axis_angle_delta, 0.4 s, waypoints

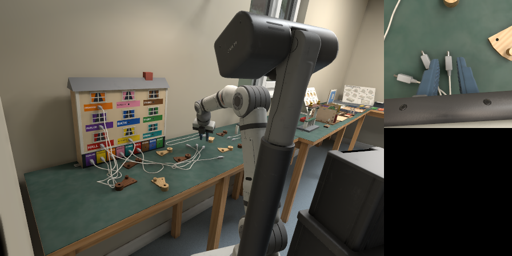R 663 -39 826, 36 -26 -90, -60 -80 -1, 24. Base. Camera -331 391 1246, 89 -32 -32, -31 -95 9

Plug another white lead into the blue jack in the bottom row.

position: 0.0 0.3 -5.0; rotation: -0.62 -0.78 -0.07 14.2
base: 0.0 0.0 0.0
